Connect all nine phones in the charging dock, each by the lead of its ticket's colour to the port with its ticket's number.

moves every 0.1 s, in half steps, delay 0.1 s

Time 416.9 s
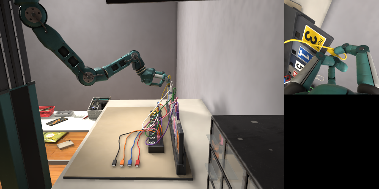C516 R535568542594535496535406497024t500530606i514508636m486508636e430550517

hold
R500508500t500499500i487492490m513492490
R500502500
hold
hold
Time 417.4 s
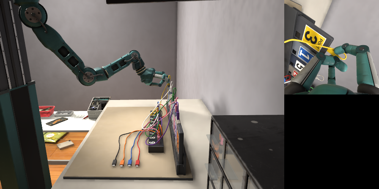C516 R535568542593535496535406497024t500529606i514508636m486508636e430550517

hold
Ri501500500m499500500
R500502500i501500501m500500501
Ri499500500m501500500
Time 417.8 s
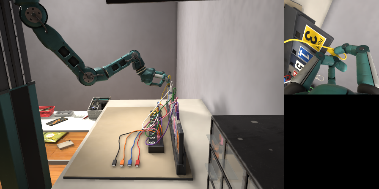C516 R535568542593536496535407497024t500529606i514508636m486508636e430550517

hold
Ri499500500m501500500
Rt500499500
R500498500
hold
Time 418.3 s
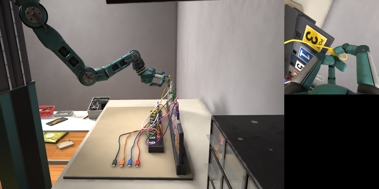C516 R535568542593536496536407497024t500528606i514508636m486508637e430550517

hold
R478494501t500500498i498499501m502499501
R449492501t500501498
R415494504t500501498
R398496502498500498500t500501498i498499500m502499500
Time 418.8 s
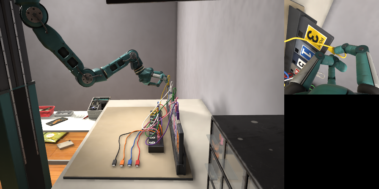C516 R530567542593536496536407497022t500528605i513507638m487508638e427552517

R395492490491496498500t500501499i498499500m502499500
R409484477483492496500t500500499
R442480459474486495500t500499500i498499501m502499501
R476480448468482495500i498499500m502499500
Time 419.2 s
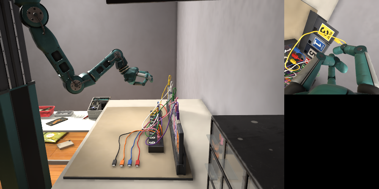C516 R512566542594535496535406501020t500529603i511506638m489507638e412559513

R499484439464482495500t500499500i498499500m502499500
R507486437463484498500t500500499i498499500m502499500
R509490437463484500500i498499500m502499500
R510492434464484502500i498499500m502499500
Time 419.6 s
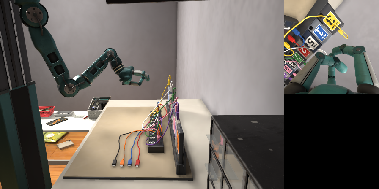C516 R507562530595532501530409530016t500528603i509505638m491505638e408561508

R510498432462486506500i498499500m502499500
R510500430463486508500i498499500m502499500
R509502428463486510500t500501501i498499500m502499500
R506506425463488510500i498499500m502499500
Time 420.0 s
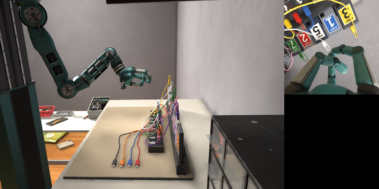C516 R509561516593536503529422555013t500528602i507504638m492504639e408562505

R504508423464488512500t500499499i498499500m502499500
R502510424465490516500t500499500i498499500m502499500
R500512422465490518500i498499500m502499500
R497514421465490520500t500500499i498499500m502499500
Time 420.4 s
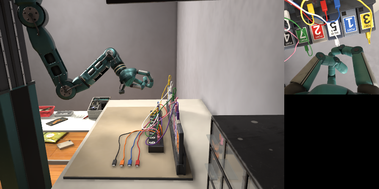C516 R510562501589545501529441575013t500528602i507504640m493504640e409562501

R492516418468492521500i499499501m502499501
R490514418468492521500t500500499m501499501
R486516417468492523500i499500501
R482518416469494525500t500500501i500500501m500500501
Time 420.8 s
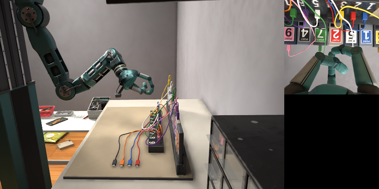C516 R508566484581558495531465588013t500528601i507504641m493504642e411561498

R479518414471496527500t500501502i500500501m500500501
R478518417471496529500t500500501i500500501m500500501
R474518418474496530500t500499499i500500501m500500501
R470520417474496532500t500499500i500500501m500500501
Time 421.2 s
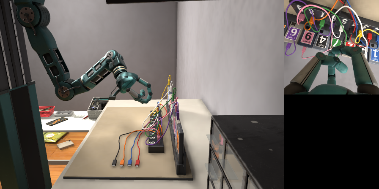C516 R503570466569571486531489595014t500528603i508504643m492505643e412561495

R468518417476496532500t500499499i500500501m500500501
R464518418476496532500t500500498i501500501m499500501
R462518418479498533500t500500499i501501502m499501502
R458520421479498535500
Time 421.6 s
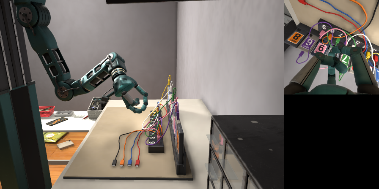C516 R496574449552581475527512595014t500527601i508505644m492505644e413560491

R459518423481500535500
R455520424483500536500t500501501i501501501m499501501
R453522426483500536500t500501502i501501502m499501502
R452526429484500538500t500501502
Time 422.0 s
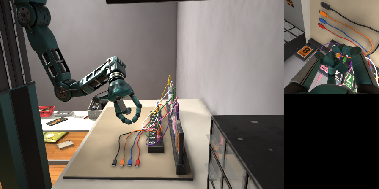C516 R486578433531588465521530593016t500528601i509505646m490505646e415560487

R453532432486500538500
R456540438488500537500t500499500i501501502m499501502
R467558452492498530500t500499500i502501502
R481570467495498524500m498501502
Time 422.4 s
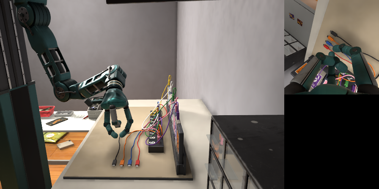C516 R476585419507590457510543590019t500528603i511506648m489506648e415559484

R491552486t500500499i502501502m498501502
Rm498501502
Ri502501502m498501502
R500498500500500500500i502501502m498501502
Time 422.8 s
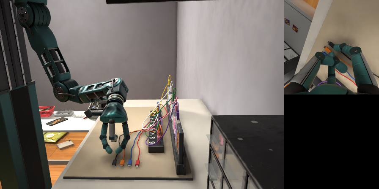C516 R473595414498589455505545589022t500528602i513508651m487508651e415559483

R500500500
R500502500t500502504
R500516500t500502505
R500530500
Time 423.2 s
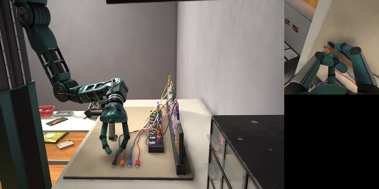C516 R473595414498589455505545589026t500528603i515509653m485509653e415559483

R500532500
R500522500
R500512500
R498504500
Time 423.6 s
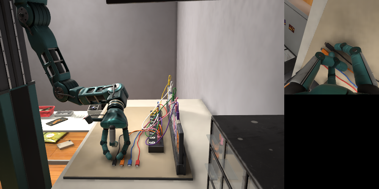C516 R473600414497589455505545589027t500530607i515509653m485509653e415559483

R490500500
R480500500m500500499
R476500501
R476500501
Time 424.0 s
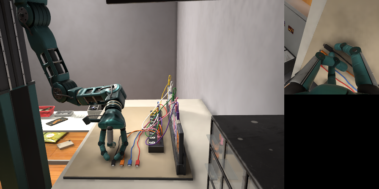C516 R471601415498589455505545589027t500530607i515509653m485509653e413560484

R474500502
R476498501
R486492501
R500486498
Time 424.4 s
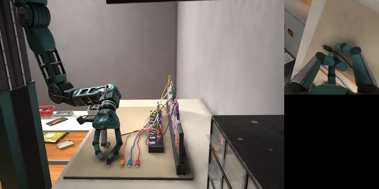C516 R465600415498589455505545589027t500530607i515509653m485509652e408561485

R512478497
R518472498
R514478499
hold
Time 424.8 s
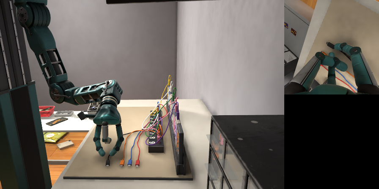C516 R468596414498589455505545589027t500530607i515509653m485509652e410561485

hold
R501504494500494500500t500489510i502501491m498501492
R499508488500490500500t500463526i504502484m496502485
R499512486500486500500t500454528m496502486
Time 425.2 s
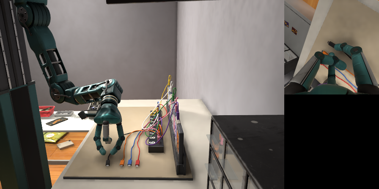C516 R468596414499589455502545589022t500524613i515508648m485509648e411560484

R501510485500486500500t500464518
R501510485500486500500t500478508
R499512486498488498500
R500518492500492498500t500496501
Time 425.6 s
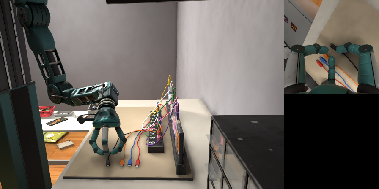C516 R468598411503589455494545589025t500480637i519511637m481511636e408561484

R500524498500496500500t500499499
R500524500
R500524500t500500499
R500518500
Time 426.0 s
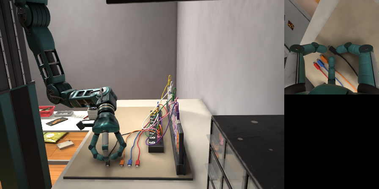C516 R468603410504589455492545589027t500478637i519511637m481511636e407562484

R500514500
hold
hold
Rt500503499i498499500m502499500
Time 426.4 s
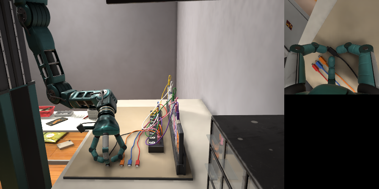C516 R468604410504589455492546589027t500478637i519511636m481511636e407562484

Rt500509499i493496500m507496500
Rt500502499i498499499m502499499
Rt500507495i490494493m510494493
Rt500513491i482490485m518490485
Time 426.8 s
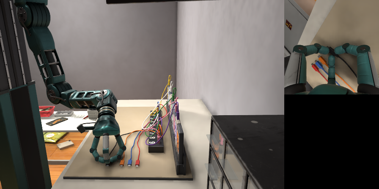C516 R468605410504589455492545589017t500483636i515509635m485508635e407562484

Rt500519487i477487479m523487479
Rt500513491
Rt500505498
Rt500499504i477486479
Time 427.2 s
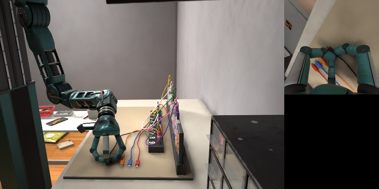C516 R468605410504589455492545589005t500501623i514508635m486508635e407562484

Rt500498504
Rt500499501
Rt500500499
Ri477487479m523487479
hold
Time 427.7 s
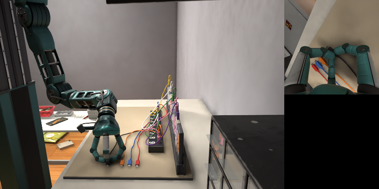C516 R468605410504589455492545589005t500499626i514508635m486508635e407562484

Rt500499500
Rt500499501
hold
Rt500501500i477487478
Rm523486478
hold
hold
Rt500499500i477487479m523487479
Rt500499501m522487480
Ri478487480
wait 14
Rm522488481
hold
hold
Ri479488480
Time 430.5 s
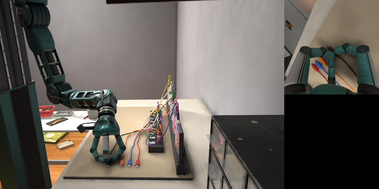C516 R468605410504589455492545589005t500499627i514508635m486508635e407562484

Rt500499500
Ri479488481
hold
Rt500501499i478487479m522487479
Rt500502499i477487478m523487478
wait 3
Rt500499501i478487479m522487479
Ri478487480m522487480
Rt500498501i479488480
Ri479488481m521488481
hold
Rt500513496
Rt500516494
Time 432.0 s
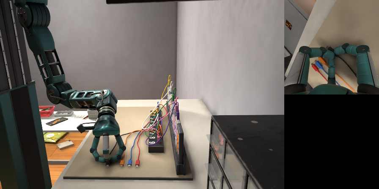C516 R468605410504589455492545589006t500498627i514508635m486508635e407562484

Rt500516493
Rt500516488
Rt500516486
Rt500513487
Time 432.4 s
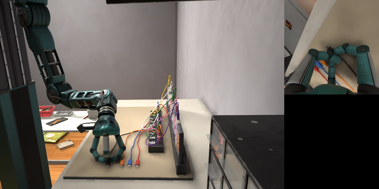C516 R468605410504589455492545589016t500517619i514508635m486508635e407562484

hold
hold
hold
hold
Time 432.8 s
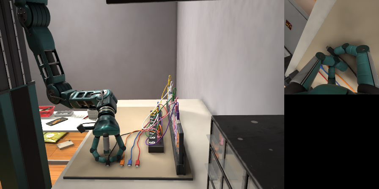C516 R468605410504589455492545589024t500530606i514508635m486508635e407562484

R500472502
R503440503500500498500
R510410510499502484500
R514402517500502469500
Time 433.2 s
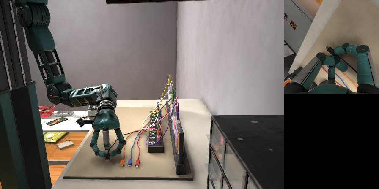C516 R468597411505589455493546589025t500530606i514508635m486508635e407562484

R517408523499502457500
R520420524497502449500
R522436524498500445500
R524444526498500445500
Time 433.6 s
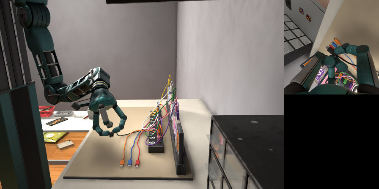C516 R473579415532582453509547588025t500530606i514508635m486508635e403563487

R522452524498500445500
R524456526498502445500
R524460526498502445500
R524462526498500445500
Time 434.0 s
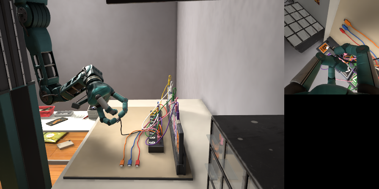C516 R479568420560563451527542587025t500530606i514508635m486508635e395564491

R524466526500500445500
R526470527503502446500
R526472527507506447500
R526474525511506446500
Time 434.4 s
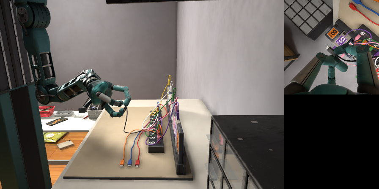C516 R484561425579537450541529587025t500530606i514508635m486508635e389565495

R528476525517506447500
R528480525522504448500
R530480526524504450500
R530482526526502451500
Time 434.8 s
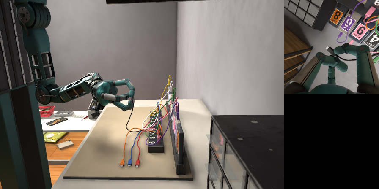C516 R490555431586512450550501586025t500530606i514508635m486508635e389565495

R533482528529498455500
R535484527531496456500
R537486529537492461500
R539488530540490467500
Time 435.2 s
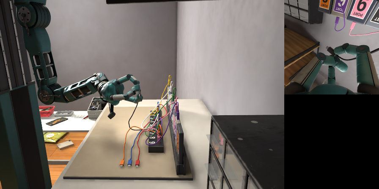C516 R497552436587494451545468584025t500530606i514508635m486508635e392565495

R541486530546486478500
R542490532549484491500
R542492532551482501500
R541496530552482505500
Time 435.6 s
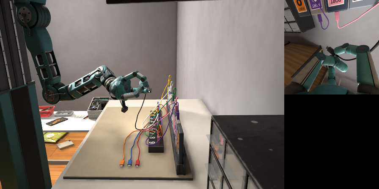C516 R506549442590496457531437571025t500530606i514508635m486508635e398564493

R538498526551484509500
R538502526552484511500
R536504525552486513500
R536508523552486515500
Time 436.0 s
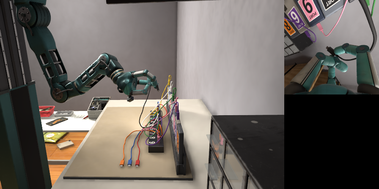C516 R514550448594515469528416547025t500530606i514508635m486508635e409562490

R533510521552488515500
R535516519552490515500
R536524517550492516500
R538536514546494515500
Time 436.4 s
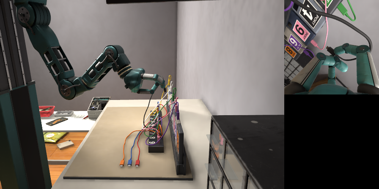C516 R520553452594530483533408520025t500530606i514508635m486508635e421556484

R537550508529496510500
R534556505
R521542502502500502500
R511520502
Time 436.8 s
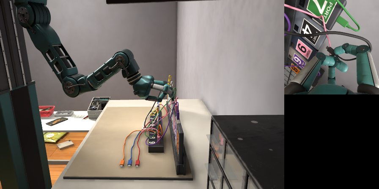C516 R528563455592539494539408501025t500530606i514508635m486508635e427553480

R504506501500500500500
R504502499
hold
R502500500
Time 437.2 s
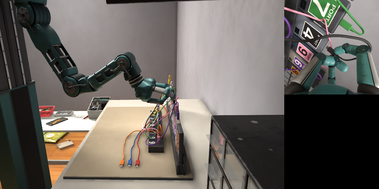C516 R529565455592539493539408501025t500530606i514508635m486508635e427553480

hold
hold
R500502500
R500506502
R500508502
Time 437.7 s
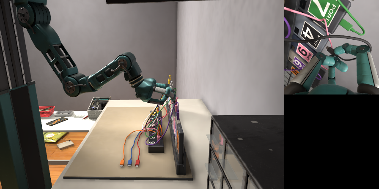C516 R530565455592539493539408501025t500530606i514508635m486508635e427553480

hold
R498504500
hold
hold
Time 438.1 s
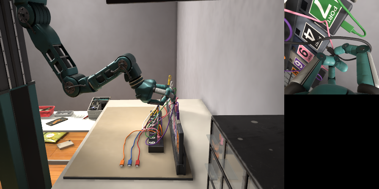C516 R530566455592539493539408501025t500530606i514508635m486508635e427553481

R502502498
R502504498
R500504500
R500506500
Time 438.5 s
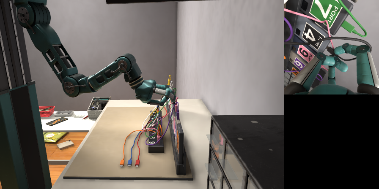C516 R530566455592539493539408501025t500530606i514508635m486508635e427553480

R500506500
hold
hold
R500508500
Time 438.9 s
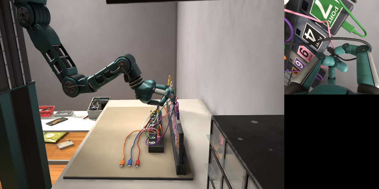C516 R530566455592539493539408501025t500530606i514508635m486508635e427553481

R500510500
R500512500
R500514500
R500514500
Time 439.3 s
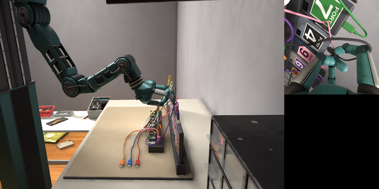C516 R530567455592539493539408501025t500530606i514508635m486508635e426553481

R500516500
R502518500
R502518500
hold
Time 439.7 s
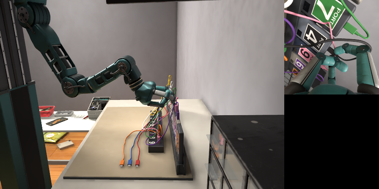C516 R530568455592538493538408501025t500530606i514508635m486508635e426553481

hold
R500508500t500499501i486492490m514492490
R500504502
R500502502
hold
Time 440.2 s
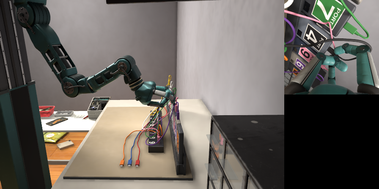C516 R529568455592539493539408501024t500529606i514508636m486508636e426553481

R500502500
Ri491495494m509495494
Ri501500500m499500500
Ri500500501m500500501
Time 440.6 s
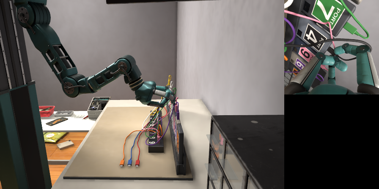C516 R529568455592539493539408501024t500529607i514508636m486508636e426553481

Ri499500500m501500500
hold
Ri499500500m501500500
hold
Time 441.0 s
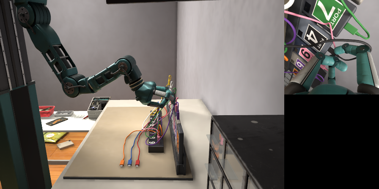C516 R530568455592539493540408501024t500529607i514508636m486508636e426553481

Rt500499500
hold
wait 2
R478496501t500500499i498499501m502499501
R449492503
